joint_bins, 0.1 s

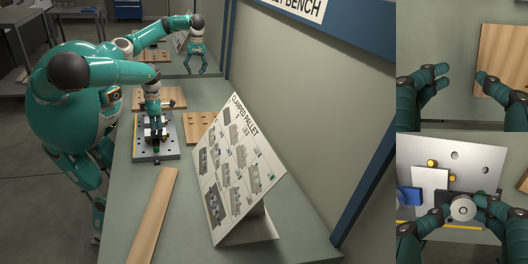R joints 136 64 -103 124 109 -69 135, 395 -115 93, 0 0 -100, 58 -82 0, 27, tips 0 -22 145, 12 22 146, -12 21 146. L joints 92 96 -48 113 -71 102 -109, 418 345 175, -1 0 -100, -90 -44 1, 36, tips 0 28 146, 12 -26 146, -12 -26 147. Torso joints 416. Base. Camera 769 -869 663, -21 80 -56, 96 28 3

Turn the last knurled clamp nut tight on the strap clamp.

128 128 128 128 128 128 127 24 128 125 130 128 131 130 128 130 129 128 128 128 128 128 128 128 74 128 128 128 128 128 128 128 128 128 128 128 128 128
